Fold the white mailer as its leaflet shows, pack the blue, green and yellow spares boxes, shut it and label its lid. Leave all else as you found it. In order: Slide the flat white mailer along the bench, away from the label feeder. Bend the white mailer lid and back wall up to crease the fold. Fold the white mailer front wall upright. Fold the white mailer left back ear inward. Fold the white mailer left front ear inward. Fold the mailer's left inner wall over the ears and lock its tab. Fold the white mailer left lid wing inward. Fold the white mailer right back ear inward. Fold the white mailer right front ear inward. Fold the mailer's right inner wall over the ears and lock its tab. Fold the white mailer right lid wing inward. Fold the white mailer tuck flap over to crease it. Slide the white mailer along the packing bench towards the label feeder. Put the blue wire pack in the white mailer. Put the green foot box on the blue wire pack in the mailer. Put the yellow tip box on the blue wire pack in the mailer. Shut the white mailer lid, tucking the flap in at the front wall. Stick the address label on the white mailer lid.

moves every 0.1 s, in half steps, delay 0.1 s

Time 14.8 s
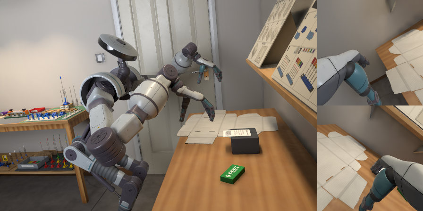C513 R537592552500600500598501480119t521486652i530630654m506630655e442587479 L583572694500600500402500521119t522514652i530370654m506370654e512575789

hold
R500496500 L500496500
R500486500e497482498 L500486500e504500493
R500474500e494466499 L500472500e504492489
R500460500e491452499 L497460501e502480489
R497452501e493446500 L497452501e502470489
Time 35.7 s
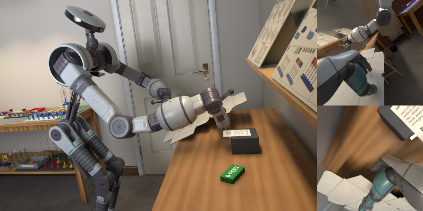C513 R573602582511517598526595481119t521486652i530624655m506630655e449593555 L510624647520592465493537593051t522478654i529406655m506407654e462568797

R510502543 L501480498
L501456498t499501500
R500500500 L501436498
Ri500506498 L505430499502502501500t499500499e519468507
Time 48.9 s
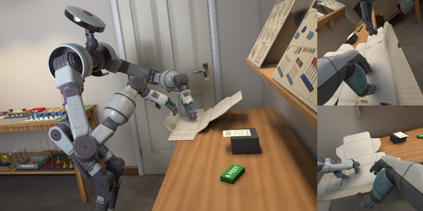C513 R503596628523579556581516444099t521498654i530618655m506618655e399610542 L540618648516599502486501599047t521476653i529411653m506407654e486563778

R506512494477472489500
R506512494477472489500
R505512491477472489500
R504512493478472487500
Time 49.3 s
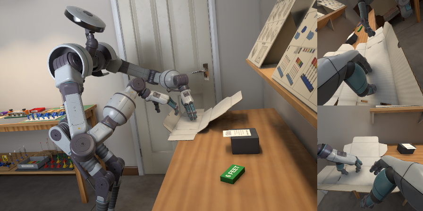C513 R503598626520586546591500459099t521498654i530618655m506618655e400604534 L540618648516599502486501599047t521476653i529411653m506407654e486563778

R504510493478472487500
R503512495477472489500
R503512495477474489500
R503514495477474489500
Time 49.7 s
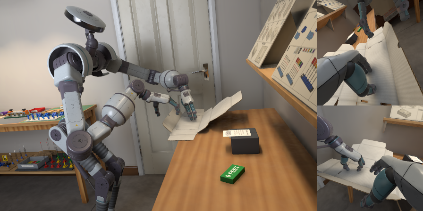C513 R503600625520591536596488476099t521498654i530618655m506618655e399600529 L540618648516599502486501599047t521476653i529411653m506407654e486563778

R504512493477472489500e500464463
R504512493477472489500e500462463
R503512495478472487500e498464467
R503512495478472487500
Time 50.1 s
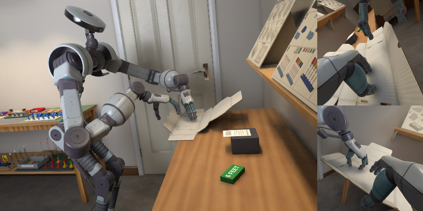C513 R504603623523595523597476501099t521498654i530618655m506618655e399592520 L540618648516599502486501599047t521476653i529411653m506407654e486563778

R503514495477472489500
R504516493477472489500
R508522493481476489500
R522536494488484493500
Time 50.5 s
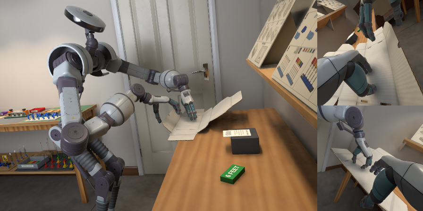C513 R504606621528595512592470525099t521498654i530618655m506618655e399586515 L540618648516599502486501599047t521476653i529411653m506407654e486563778

R537538496494494499500
R550520494495498513500
R555498493492500526500
R555494493490500533500
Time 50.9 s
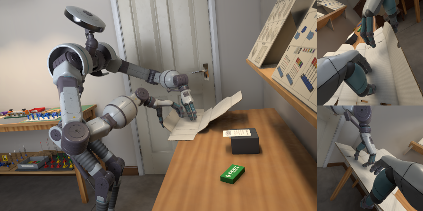C513 R510611620527596509591472530100t521498653i530618655m506618655e403587517 L540618648516599502486501599047t521476653i529411653m506407654e486563778

R547506495491500536500t500501500
R540516495494500538500t500502500e584478519
R531524495500500537500
R521532496504498530500t500503500
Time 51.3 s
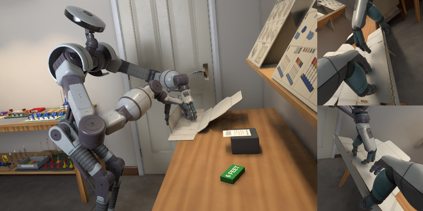C513 R518612619500600502595499532101t522496653i530618655m506618655e424581521 L540618648516599502486501599047t521476653i529411653m506407654e486563778

R511540497506498522500
R505542496505500512500
R504538498t499503501
R499532497
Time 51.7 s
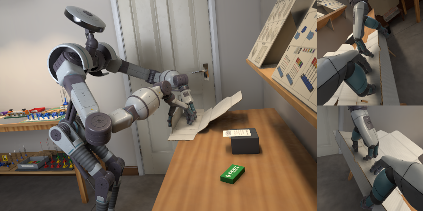C513 R520617619489599505594509533099t522498653i530618655m506617653e426582523 L540618649516599502486501599047t521476653i529411653m506407654e486563778

R499530497500500507500
hold
hold
R499526497498500503500t499501500m499503503 L502494504
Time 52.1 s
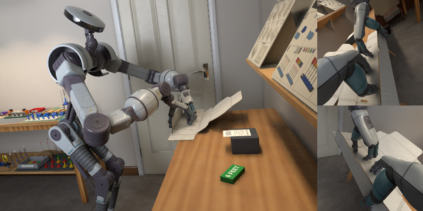C513 R520618619492599505594506533098t522499654i530618655m506616653e425583522 L540618649516599502486501599047t521476653i529411653m506407654e486563778

R497526498497500498500 L506462510t501505501i501492502m500494501
Rt499501500m499504503 L517432531t500521502i501481503m500480502
L529420554502498501500t501531500i500471501m500470501
Rm499505503 L537430568500492507500t501526499i500473499m500470499
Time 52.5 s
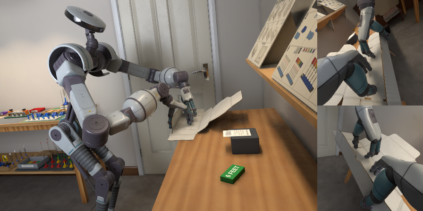C513 R520618619497600504594502533097t521499653i530618655m506616654e423584522 L542608653516599504486499599074t521489655i530395657m506394656e486557782

Rt499500500m499505502 L540448563498484515500t500519497
Rm499506502 L538470543497476521500i500491498
L531488523498472524500
L525500510498470524500
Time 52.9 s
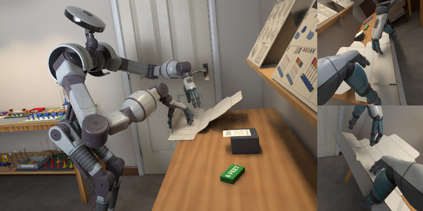C513 R519618619497600504594501533098t521499653i530618655m506616655e422584522 L548599664505600503474498597119t521513652i530372654m506370654e485553785

Rm499507501 L524500507498468524500e507494495
Rt499500500m499508501 L525500510497468526500
L526498511495468525500
Rm499508501 L523500511496470523500
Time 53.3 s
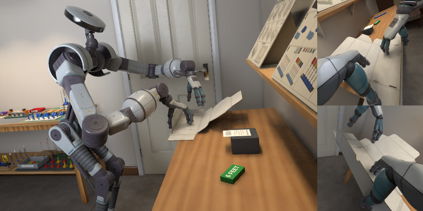C513 R519618619497600504594501533098t521498653i530618655m506616655e422583522 L551598666487599500454494589119t521514652i530372654m506370654e486552784

L523500511498470524500
Rm499509501 L523500511498470524500
L523502511497468526500
L523502511496468523500
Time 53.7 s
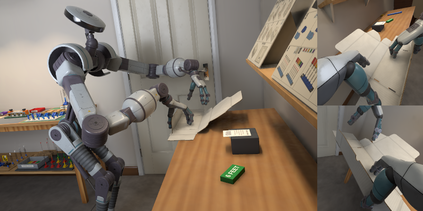C513 R519618619497600504594501533099t521498653i530618655m506616655e422583522 L554597668473596494440488579119t521514652i530372654m506370654e487552783

Rm499510501 L522502510496470523500
L522502510498470524500
L522502513497470526500
Rm499510500 L523500511495468525500
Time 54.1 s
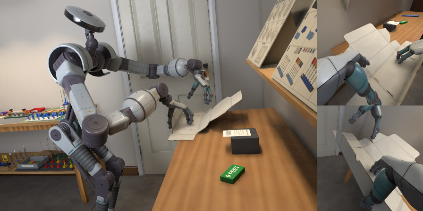C513 R519618619497600504595501533099t521498653i530618655m506617655e422584522 L557596670459590484427478565119t521514652i530372654m506370654e487552783

L522502513496468523500e501494503
Rm499510500 L521502512498470524500
L521502512498470524500
L521502512497470526500
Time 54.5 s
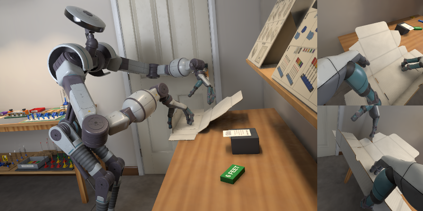C513 R519618619497600504595502533100t521498653i530618655m505619654e422584522 L561595672448580470419465546119t521514652i530372654m506370654e488552783

L521502512495468525500
Rm500508501 L521502512496468523500
L520504514498470524500
L520502514498470524500
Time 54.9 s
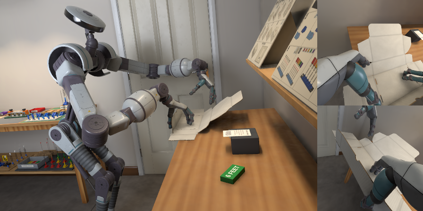C513 R519618619497600504595502533100t521498653i530618655m505619654e422583522 L564594674444569455417452529119t521514652i530372654m506370654e487552783

Rm500508502 L521502512497470526500
L519502511495468525500
Rm500507502 L518502513496468523500
L518502513498470524500e498492508
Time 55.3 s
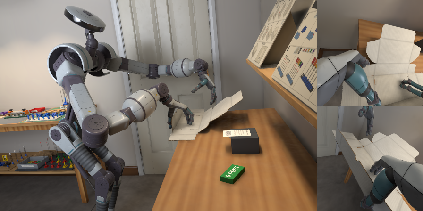C513 R519618619497600504595502532100t521498653i530618655m506618654e422584522 L568594676443558441423438513119t521514652i530372654m506370654e486553784

L520502514498470524500
L520502514497470526500
L516504512495470525500
Rt500500499 L516502512495470525500
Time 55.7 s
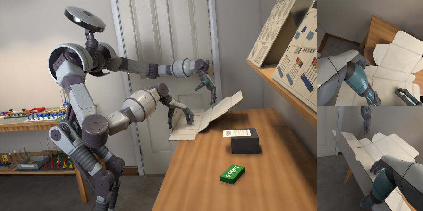C513 R519618619497600504595501532100t521498653i530618655m506618655e422584522 L571593678448547428433425499119t521514652i530372654m506370654e486552785

L516502512498468524500
L516500512498468524500
Rt499500500 L516504509498470524500
L513520505496472523500
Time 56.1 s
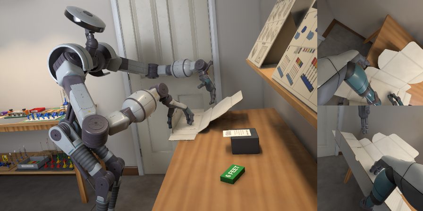C513 R519618619497600504595501532100t522498652i530618655m506618655e422584522 L574592680458537417448415488119t521514652i530372654m506370654e485552786

Rt499501501 L511538497497476521500
L502552480497484512500
Rm500507501 L496550463
L487534451e505512487
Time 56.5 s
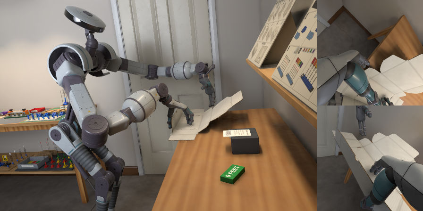C513 R519618619497600504595501532101t521497653i530618655m506618655e422584522 L575598678467531411461410484119t521514652i530372654m506370654e484556785

Rt500502501 L482508448
L467474460
L453456473
Rt500503500m499502500 L451448476
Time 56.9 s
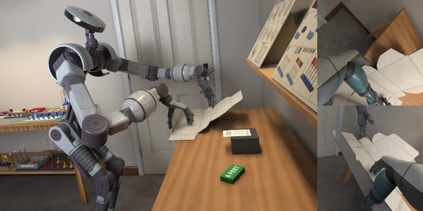C513 R519618619497600504595501533100t521497654i530618655m506618655e422584522 L569598669467531411460410483119t521514652i530372654m506369654e484555786

Rt500507500i500498500m500499500 L456458465i500498499
Rm500498500 L466472450
Ri500497500m500497501 L476486438i500498499m500502500
L487506427m500501500e525510466
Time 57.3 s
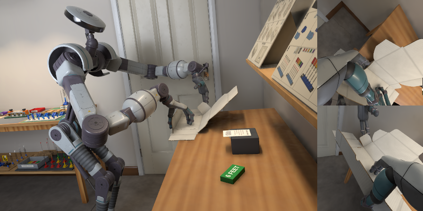C513 R520618619497600504594502533094t522503653i530616655m506617653e423584522 L560589662468531411460410483119t521514652i530372654m506369654e484554786

L496522424i500496499
Rt500500501i500501500m500499501 L506538434
Rt500499500i500502500 L512540451i500495498
Rt500498500 L502508489
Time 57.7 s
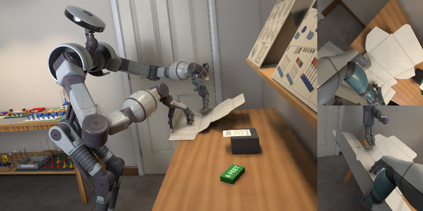C513 R520618619497600504594502533094t521502654i530615655m506617653e423583522 L559594648467531411460410483119t521514652i530371654m506370654e489558778

Ri500502500m500500502 L489468523
Rt500499500 L484452548i501495498
Rt500499500 L490460557
L500470567i500497499
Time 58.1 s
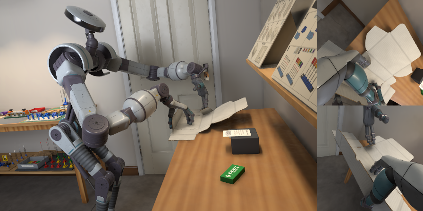C513 R520618619497600504594502533097t522500653i530618655m506618653e422583522 L557588653467531411460410483119t521514652i530372654m506370654e485554784

L506476577i500498499
L503488583e466470550
Rt499500500 L495498580499500497500
L466514575497500494500i500496499
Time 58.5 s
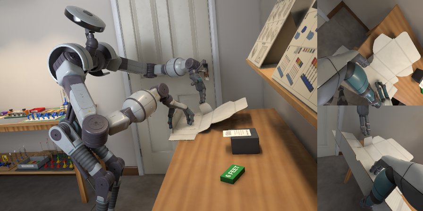C513 R520618619497600504595502533098t522499653i530618655m506617653e422584522 L557584669467531411460410483119t521514652i530375655m506370654e478548794

L437526572497498489500
L418534570496498486500
L412532569495498485500
L409534565495498488500
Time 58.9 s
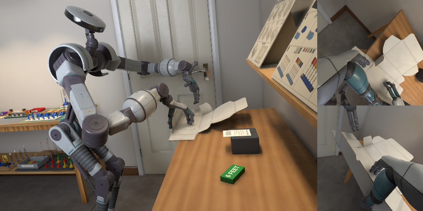C513 R520618619497600504595502533099t522498653i530618655m506617653e422584522 L544589683471532410453413485119t521514652i530372654m506370654e460541810

L407534557496498491500
L404530539497500494500
L408526523
L441518510500500500500
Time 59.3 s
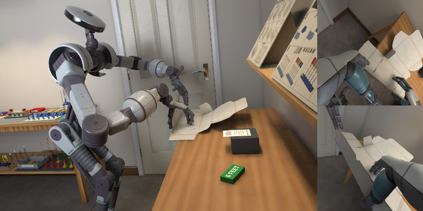C513 R520618619497600504595502533099t522498653i530618655m506617653e422584522 L525595694475531408447416486119t521514652i530371654m506370654e444527821

hold
L501504498
L505502499
hold
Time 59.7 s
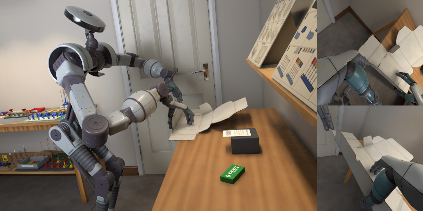C513 R520618619497600504595502533099t522498653i530618655m506617653e422584522 L519596694475531408447416486119t521514652i530371654m506370654e442525822

hold
hold
L505504499
hold
hold
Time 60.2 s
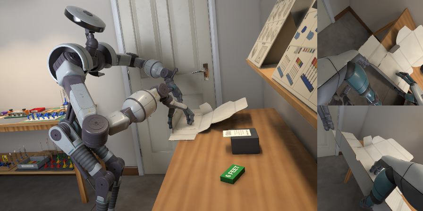C513 R520618619497600504595502533099t522498653i530618655m506617653e422584522 L519596694475531408447416486119t521514652i530371654m506370654e442525822

hold
L484504477
L471506455
L484504447500502500500
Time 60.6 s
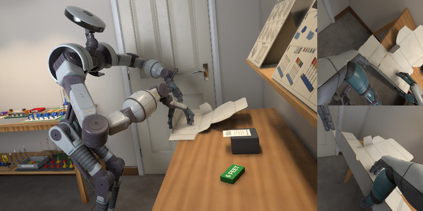C513 R520618619497600504595502533099t522498653i530618655m506617653e422584522 L517597692475531408447416486119t521514652i530371654m506370654e443527821

L519500455500504500500e534536481
L549500464500506500500e543548474
L562502464500508500500e550556466
L560502452499508502500e557564457
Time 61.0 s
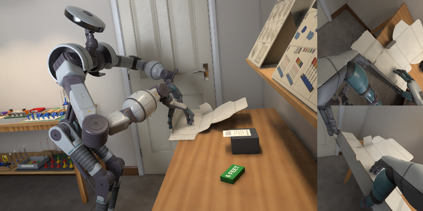C513 R520618619497600504595502533099t522498653i530618655m506618653e423584522 L521596683472531409447416488119t521514652i529372654m506370654e451536816

L550500434500510500500
L529500426500514500500i501497499
L508500431500516500500i502497499
L487502439500520500500
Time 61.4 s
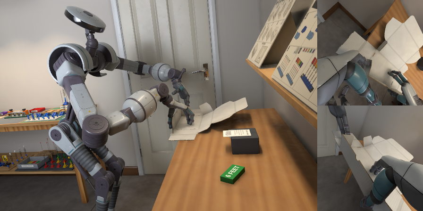C513 R520618619497600504595502533099t522498653i530618655m506617653e423584522 L529596671464531412447416493119t521514652i529371654m506370654e463548807

L473504447500522500500
L460504458500524500500i500499499
L457504470500520500500i499499500
L490502490500506500500
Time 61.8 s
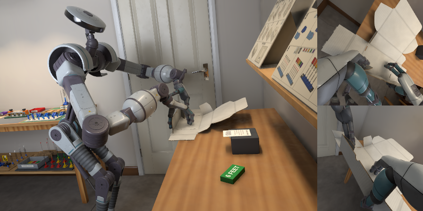C513 R520618619497600504595502533099t522498653i530618655m506617653e423584522 L522596662451531419445416500119t521514652i530372654m506369654e467552802

L527502509499490502500m499501501
L546500524499482502500m499502501
L545502538499480502500
L536502553500480500500e473468531
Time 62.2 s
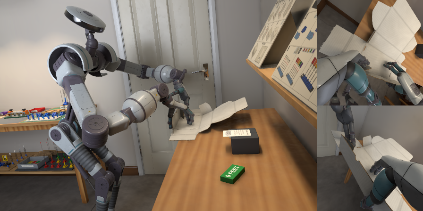C513 R520618619497600504594501533099t521498653i530618655m506617653e422584522 L525596663455531417446416498119t521514652i530370653m506369655e467552802

L529502565500480500500e465460537
L522500570500484500500m500499500e462458538
L513502561500490500500
L507502536
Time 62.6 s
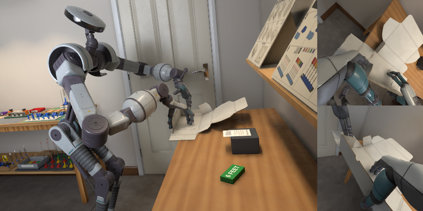C513 R520618619497600504594501533099t521498653i530618655m506617653e422583522 L531596675466531411446416491119t521514652i530370653m506370655e460545809

hold
hold
hold
L503502499
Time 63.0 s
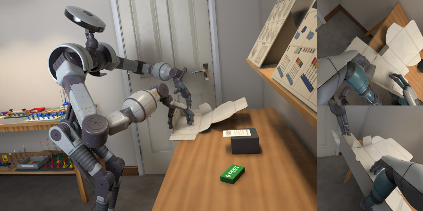C513 R520618619497600504594501533099t521498653i530618655m506617653e422584522 L532596679468531411446416490119t521514652i530370653m506369655e458542811

L503502502
R498524499 L508504509499502490500
R498528499 L515506518497504477500
R498528499 L519508527496504467500
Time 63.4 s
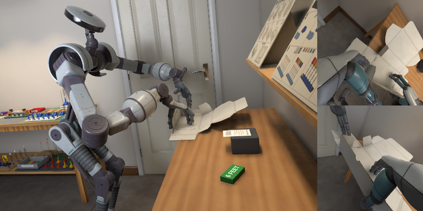C513 R520619619497600504594501533099t521498653i530618655m506617653e422584522 L533596681468532411442419491119t521514652i530370653m506369655e457542812

R498528499 L523508532495506465500
L525508533496506463500
L525508533496506463500
L522508534494506462500
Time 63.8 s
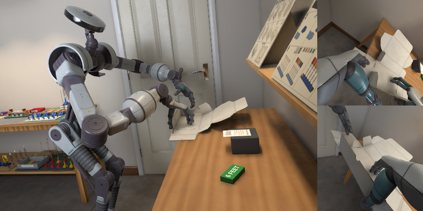C513 R520619619498600504594501533099t521498653i530618655m506617653e422584522 L537598688474537411421438497119t521514652i530370653m506369655e450538816

L522508534494506462500
L524510535495504460500
L525510533494506462500
L523510532494506462500
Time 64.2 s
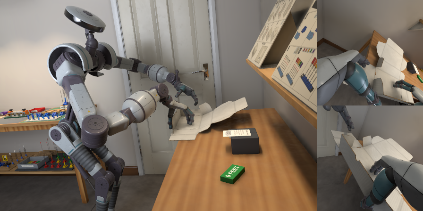C513 R520619619498600504594501533099t521498653i530618655m506617653e422584522 L541599695481540411408462503119t521514652i530370653m506369655e446536818

L523508532494506462500
L521510531496506463500e477524503
L521510528497506466500e475536499
L523510525496506467500e471556495
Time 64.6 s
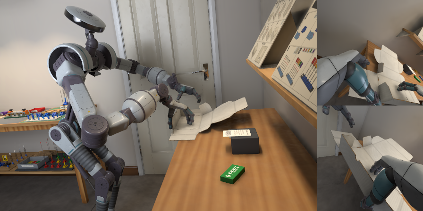C513 R520619619498600504595500533099t521498653i530618655m506617653e422584522 L546600701488542410401487508119t521514652i530370653m506369655e441541819

L521510524495506469500
L520512525494506466500e449608477
L521508531493506464500e440628463
L522516534494506462500e443634451
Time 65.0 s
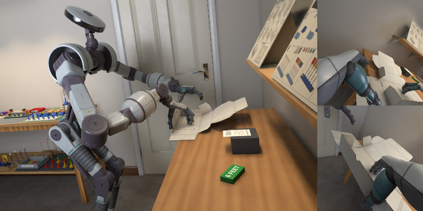C513 R520619619498600504594501533099t521498653i530618655m506617653e422584522 L549601706493541409401508511119t521514652i530370653m506369655e435553817

L523530536496506463500e454632439
L521550535496506470500e468618435
L518574533497504482500e481594441
L512584519e492568449
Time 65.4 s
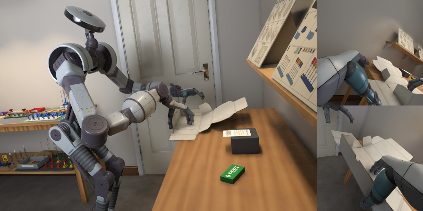C513 R520619619498600504595500533099t521498653i530618655m506617653e422584522 L554610715499539408407533515119t521514652i530370653m506369655e425583803

L507576488e501550459
L502554460e505534468
L500530444e508522479
L501504447e507504495
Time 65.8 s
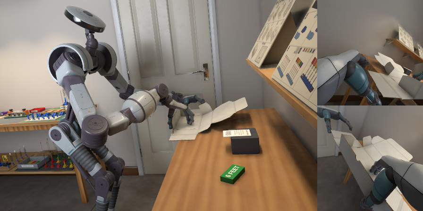C513 R520619619498600504594501533099t521498653i530618655m506617653e422584522 L554621709499539408407533515119t521514652i530370653m506369655e425591796

L501476462501500505500
L508456474499504513500
L514458480499508525500t501500500
L517470478501508535500
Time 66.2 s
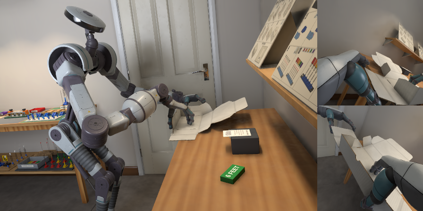C513 R520619619498600504595501533099t521498653i530618655m506617653e422584522 L554614703493538408405525517119t521514652i530370653m506369655e431584801

L522476474503504539500
L524480467505502540500
L527482462505500540500
L535484460503498539500t502499500e575436502
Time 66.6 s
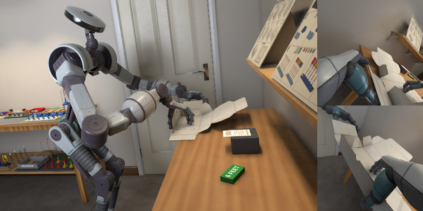C513 R520619619498600504595500533099t521498653i530618655m506617653e422584522 L558610696480536409402498520119t521515651i530370653m506369655e445569805

L549490455502498536500t502498501
L561496450503498532500
L564504445499498530500
L562506446497496529500
